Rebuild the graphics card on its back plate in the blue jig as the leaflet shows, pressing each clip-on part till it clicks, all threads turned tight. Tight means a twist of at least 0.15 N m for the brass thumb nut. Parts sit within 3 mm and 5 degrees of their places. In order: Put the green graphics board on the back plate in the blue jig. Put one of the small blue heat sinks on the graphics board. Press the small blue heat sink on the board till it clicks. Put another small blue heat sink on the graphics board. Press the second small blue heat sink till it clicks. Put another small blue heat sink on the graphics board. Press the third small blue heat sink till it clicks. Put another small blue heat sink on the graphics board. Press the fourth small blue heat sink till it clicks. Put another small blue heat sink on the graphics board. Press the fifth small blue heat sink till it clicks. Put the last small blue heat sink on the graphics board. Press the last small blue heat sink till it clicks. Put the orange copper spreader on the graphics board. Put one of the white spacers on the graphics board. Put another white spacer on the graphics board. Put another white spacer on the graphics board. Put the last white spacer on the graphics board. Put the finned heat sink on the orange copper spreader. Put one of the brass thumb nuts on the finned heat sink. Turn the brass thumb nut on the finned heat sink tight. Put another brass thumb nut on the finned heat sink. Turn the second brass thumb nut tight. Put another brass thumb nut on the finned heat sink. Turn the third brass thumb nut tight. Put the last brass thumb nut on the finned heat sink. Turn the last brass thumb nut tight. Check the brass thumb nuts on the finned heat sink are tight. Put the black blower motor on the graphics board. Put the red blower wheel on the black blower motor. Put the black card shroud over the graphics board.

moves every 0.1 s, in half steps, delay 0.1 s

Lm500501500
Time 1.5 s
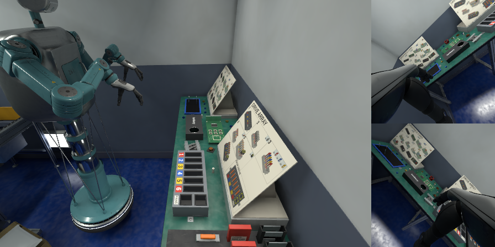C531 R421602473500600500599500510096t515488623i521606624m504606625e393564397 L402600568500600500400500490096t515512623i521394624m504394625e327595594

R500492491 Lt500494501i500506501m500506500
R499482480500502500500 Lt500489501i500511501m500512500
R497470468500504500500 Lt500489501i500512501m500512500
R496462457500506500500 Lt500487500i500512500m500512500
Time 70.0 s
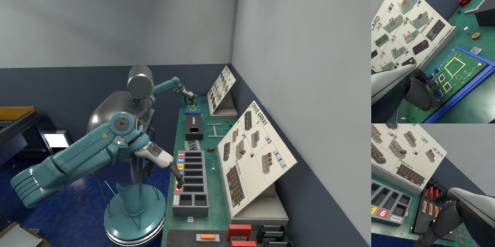C531 R477615355500600500593500462096t515488623i521606624m504606625e395599335 L500667609500599510400500499009t515471624i516438625m506456570e410641591

L500490500i500498500m500500502
L500478500m500500502
L490476503494500501500m500500502
L471486506482500500500
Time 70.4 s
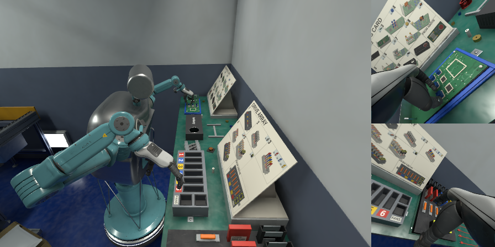C531 R477615355500600500593500462096t515488623i521606624m504606625e395599335 L500664609500599510400500499010t515471624i516436625m506456572e410640591

L467498506479500499500e491518491
L482504505m500500501
L496510502
L500518500
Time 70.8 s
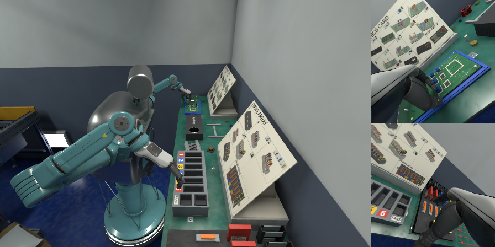C531 R477615355500600500593500462096t515488623i521606624m504606625e395599335 L496664609500600500400500499010t515471624i516436625m506456574e409642590

L497524499
L496534500
L496538500i499499501
Li499498501
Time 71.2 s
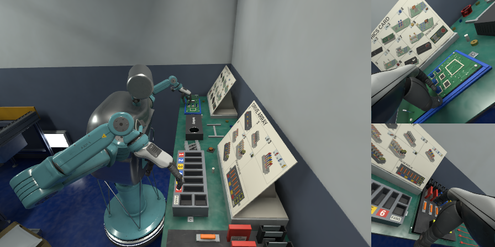C531 R477615355500600500593500462096t515488623i521606624m504606625e395599335 L496665609503600501400503499009t515471624i516438624m506456574e408643590

L494536501i499497502
Li499496502
hold
L492532502t500501500i499493502
L494514501
L496494500i499492502
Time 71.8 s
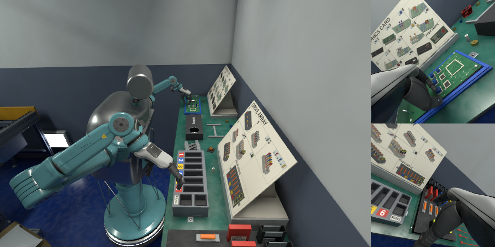C531 R477616355500600500593500462096t515488623i521606624m504606625e395599335 L496665609503600500400503499010t515471624i515436625m506456574e408643590

L501476497499498507500e514488509
L508462489
L521466467501494502500i500502499
L536478443500488500500i500504499
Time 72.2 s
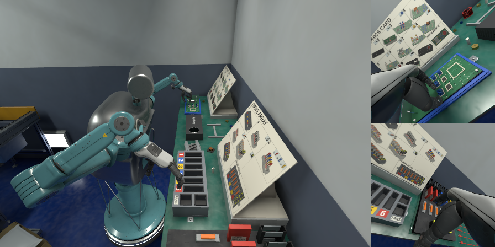C531 R477615355500600500593500462096t515488623i521606624m504606625e395599335 L497659606500600500400500497013t515472624i515431626m506456574e410640591

L553490419500482500500e527480513
L564496402500480500500e545472517
L570500392500478500500e560462521
L570500387500476500500
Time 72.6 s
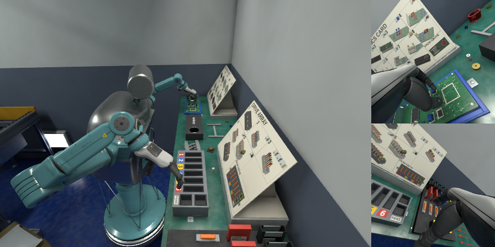C531 R477615355500600500593500462096t515488623i521606624m504606625e395599335 L508658590500600500401500485012t515472624i515435626m506456574e416636594

L570500387499476498500
L572502386497476499500
L572502386497476499500
L572500386499476498500
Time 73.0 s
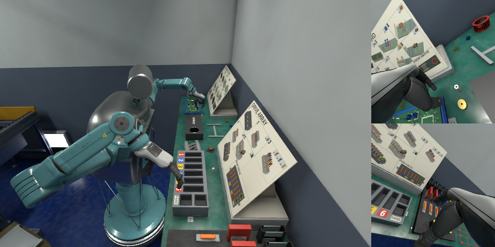C531 R477615355500600500593500462096t515488623i521606624m504606625e395599335 L523658567499600500405499468012t515472624i515435626m506456574e434622597

L573500388499476498500e640406452
L576500391499476498500e641418434
L586498401499476498500e636434414
L597500409498476501500
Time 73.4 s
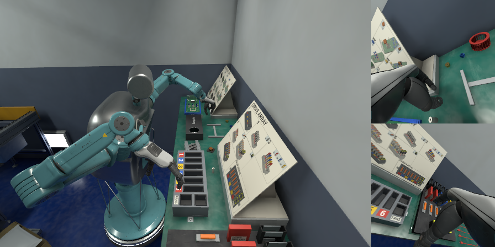C531 R477615355500600500593500462096t515488623i521606624m504606625e395599335 L541658541500600500413500450012t515472624i515435626m506456574e471600584

L610498425500476500500
L615498438499478498500
L605500455499480498500e576502404
L589502467499484498500e558504416
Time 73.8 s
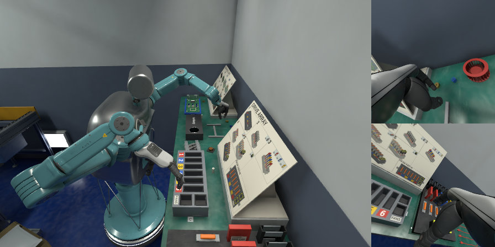C531 R478615355500600500593500462096t515488623i521606624m504606625e396599335 L561658529499600500422499438012t515472624i515435626m506456574e488597567

L561508479501490497500
L536516491501494497500
L515512499
hold
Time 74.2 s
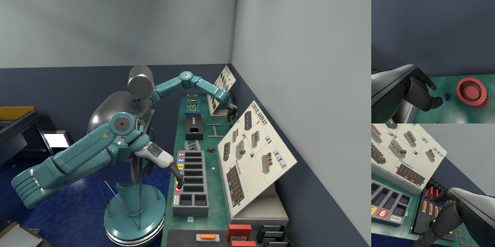C531 R478615355500600500593500462096t515488623i521606624m504606625e396599335 L572660525499600500426499432012t515472624i515435626m506456574e497599553

hold
L500500500
hold
L500506500
L502516499
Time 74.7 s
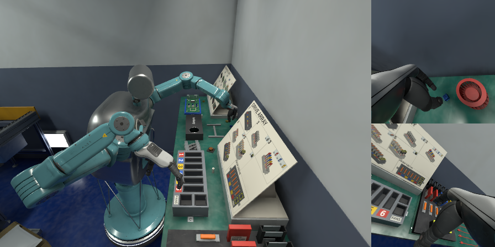C531 R477615355500600500593500462096t515488623i521606624m504606625e396599335 L572660525500600500426500433012t515472624i515435626m506456574e497599553

L503530501
L503542501
L502546499
L501538497
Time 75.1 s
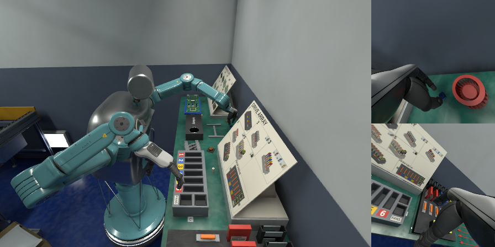C531 R477615355500600500593500462096t515488623i521606624m504606625e396599335 L573667525500600500426500433012t515472624i515435626m506456574e498602553

L500524500
hold
hold
L500500500
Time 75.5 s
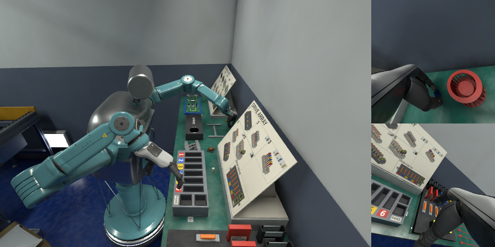C531 R477615355500600500593500462096t515488623i521606624m504606625e396599335 L573671525500600500426500433012t515472624i515435626m506456574e499605553

hold
Lt500498500i500503500
Lt500496500i501506500
hold
Lt500496500i501506500
Lt500496500i501506500
Lt500496500i500504500
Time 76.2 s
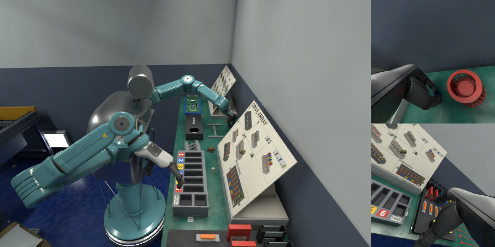C531 R477615355500600500593500462096t515488623i521606624m504606625e396599335 L573671525500600500426500433005t515468624i516441626m506456574e499605553

Lt500498499i500504498
Lt500497499m500500497
Li501504498
Lm500500497
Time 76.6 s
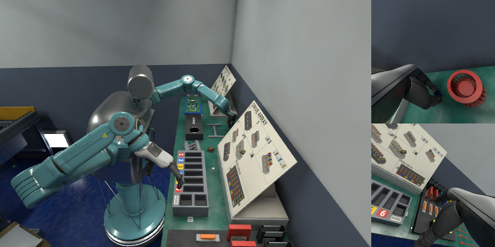C531 R477615355500600500593500462096t515488623i521606624m504606625e396599335 L573671525500600500426500433004t515468624i516442625m506456574e499605553

L500498500m500500497
L500482500
L500464500e494478501
L494442501e488466506
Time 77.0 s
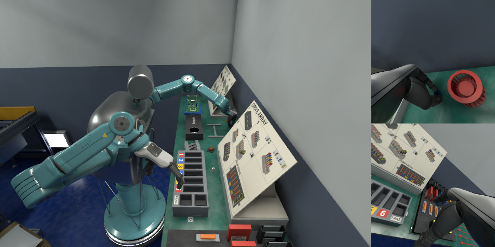C531 R478615355500600500593500462096t515488623i521606624m504606625e396599335 L573670525500600500426500433004t515468624i516442625m506456570e499604553

L482432505500502500500e480460517
L456448516500508500500
L430474525500516500500
L408492536500522500500
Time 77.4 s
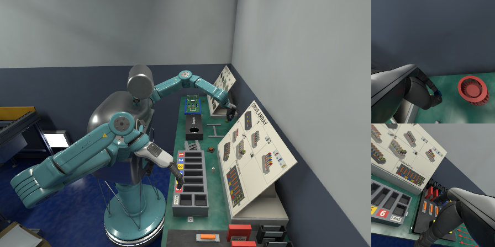C531 R477615355500600500593500462096t515488623i521606624m504606625e395599335 L566658527500600500424500436004t515468624i516442625m506456569e492596562

L400498545500524500500
L402500559501524502500e409510594
L409500572499526503500e398524591
L422502583499526503500e388540587
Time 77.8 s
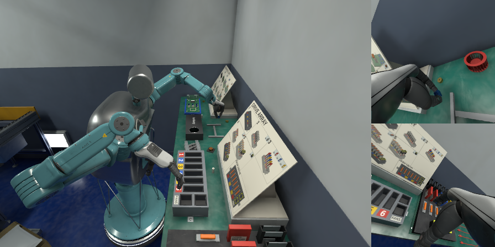C531 R477615355500600500593500462096t515488623i521606624m504606625e395599335 L549657535501600500415501448004t515468624i516442625m506456569e479597577

L432502594499524503500e382554577
L441500598501524502500
L442500602500524500500t501496499i500502500m500500499
L445502603500524500500
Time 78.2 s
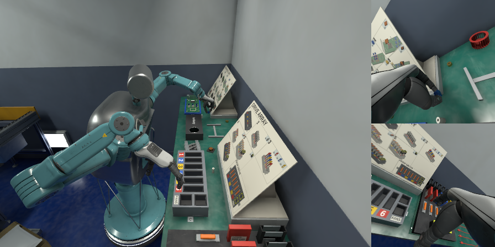C531 R477615355500600500593500462096t515488623i521606624m504606625e395598335 L533657557501600500406501466004t515468624i516442625m506456569e448612595

L445502603501524502500
L445500603501526502500t501496499i501505499e407576503
L444500601501526502500
L444502601500524500500
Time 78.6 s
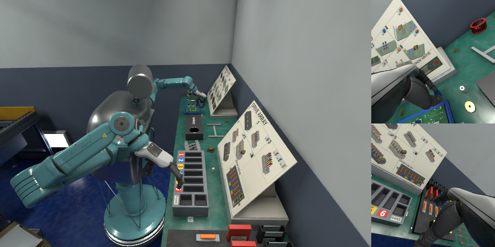C531 R477615355500600500593500462096t515488623i521606624m504606625e395599335 L522657576500600500402500481004t516467624i516442626m506456568e432624597

L446502600501524502500
L451510588501522502500e462536488
L462522569503518501500
L477534543502510499500
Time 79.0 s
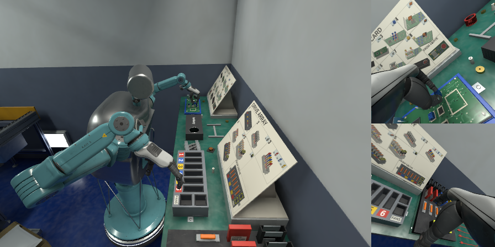C531 R477615355500600500593500462096t515488623i521606624m504606625e395598335 L510658597500600499400500499004t516467624i516442626m506456568e419635594

L490538519
L497526504
L500510500501500502500
hold
